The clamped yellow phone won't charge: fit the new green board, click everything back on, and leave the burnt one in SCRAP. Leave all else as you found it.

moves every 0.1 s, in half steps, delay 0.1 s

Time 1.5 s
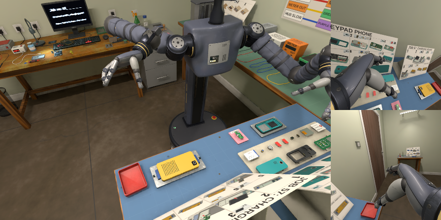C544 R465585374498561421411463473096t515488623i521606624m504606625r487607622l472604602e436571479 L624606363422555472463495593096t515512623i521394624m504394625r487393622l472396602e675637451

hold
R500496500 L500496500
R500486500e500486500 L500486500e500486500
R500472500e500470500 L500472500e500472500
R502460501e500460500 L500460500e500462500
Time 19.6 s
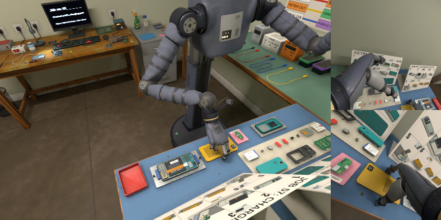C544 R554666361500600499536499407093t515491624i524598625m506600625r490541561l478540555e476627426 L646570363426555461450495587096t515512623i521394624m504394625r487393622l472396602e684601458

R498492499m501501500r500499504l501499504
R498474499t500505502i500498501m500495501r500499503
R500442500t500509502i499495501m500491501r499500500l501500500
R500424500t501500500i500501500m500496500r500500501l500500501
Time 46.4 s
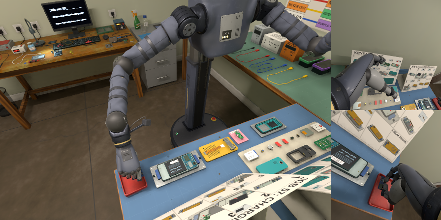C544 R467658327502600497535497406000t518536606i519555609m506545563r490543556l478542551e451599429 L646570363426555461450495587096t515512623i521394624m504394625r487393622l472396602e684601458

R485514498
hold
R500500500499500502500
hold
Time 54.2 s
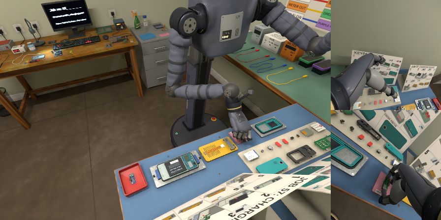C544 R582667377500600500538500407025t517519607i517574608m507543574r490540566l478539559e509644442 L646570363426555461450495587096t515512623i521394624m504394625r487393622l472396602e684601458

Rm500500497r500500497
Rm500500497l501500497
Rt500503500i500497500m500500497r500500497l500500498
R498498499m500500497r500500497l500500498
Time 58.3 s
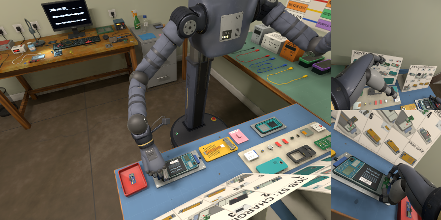C544 R494663332514599500538495408020t517523606i517571608m507544566r490542559l479541553e465620432 L646570363426555461450495587096t515512623i521394624m504394625r487393622l472396602e684601458

hold
R499502502500502500500
R499502502
R502506501
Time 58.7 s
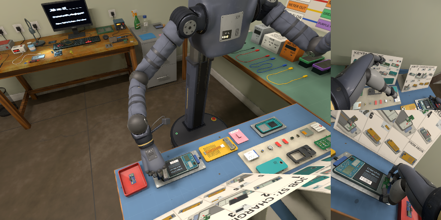C544 R493663332514599500537495407020t517523606i517571608m507544566r490542559l479541553e465620432 L646570363426555461450495587096t515512623i521394624m504394625r487393622l472396602e684601458

R500508500
R500508500
hold
R500502500
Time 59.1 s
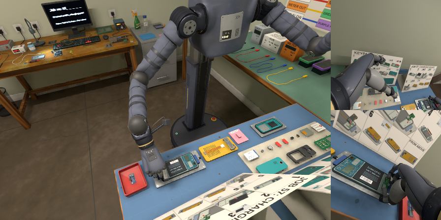C544 R493665332514599500537495407020t517523606i517571608m507544566r490542559l479541553e466621432 L646570363426555461450495587096t515512623i521394624m504394625r487393622l472396602e684601458

hold
hold
Rm500500501
Rt500499500i500500499m500499504r500500502l500500502
Rt498494501i499505500m500500506r500499505l501498503
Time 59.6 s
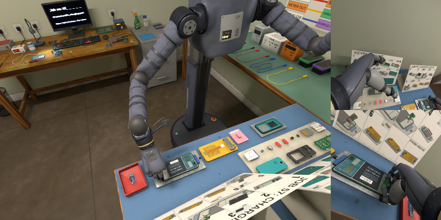C544 R493665332514599500537495407019t517524606i517571608m507544566r490542559l479541553e466621432 L646570363426555461450495587096t515512623i521394624m504394625r487393622l472396602e684601458

Rt498492502i499507500m500500506r500499504l500499505
Rt498492501i499508500m500500505l500499504
R499502502t498493501i499505500r499500502
Rt499494500i500501500l500500502
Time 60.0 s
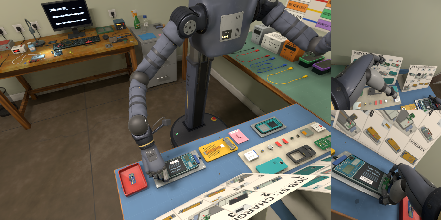C544 R494665332514599500537495407027t515518607i516577607m507544573r490541563l479539558e466621432 L646570363426555461450495587096t515512623i521394624m504394625r487393622l472396602e684601458

Rt501495500r500500502
R498498503
R498486508500500504500t502496500
R494480515500502512500r500499501
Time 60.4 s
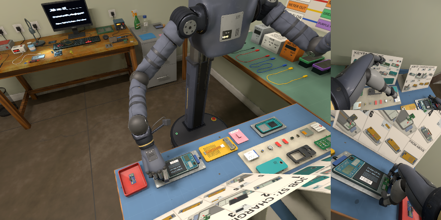C544 R494664332514599500537495407031t515516607i516578607m507543574r490541565l478539560e466620432 L646570363426555461450495587096t515512623i521394624m504394625r487393622l472396602e684601458

R489482523500502516500t501500499
R487494527500500516500t500502499
R487506522499498513500t500503499
R491512516
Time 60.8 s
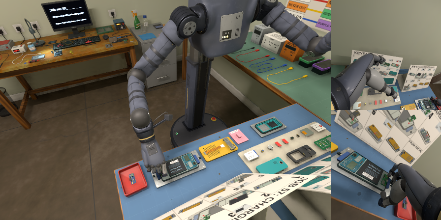C544 R491661337503600500537499407032t516514607i516578607m507543574r490540566l478539560e462618436 L646570363426555461450495587096t515512623i521394624m504394625r487393622l472396602e684601458

R496512507499500502500
R499510502
R500508500
R502508501
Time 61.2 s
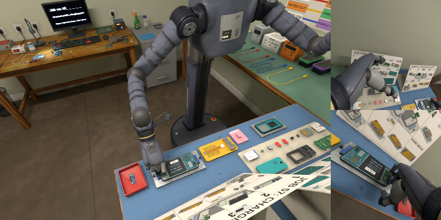C544 R489664339500600500537500407030t516516607i516578607m507543574r490540566l478539560e462619438 L646570363426555461450495587096t515512623i521394624m504394625r487393622l472396602e684601458

R502508501
R499500502500500500500
R499484502497500498500
R501474503489500496500i500500501
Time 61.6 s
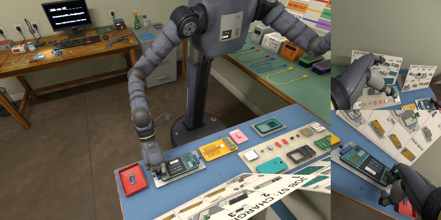C544 R490664339500600499537499407030t516516607i516578607m507543574r490540566l478539560e462619438 L646570363426555461450495587096t515512623i521394624m504394625r487393622l472396602e684601458

R500476504477500491500
R499484506472500488500
R497488505470500487500
R498488503470500487500
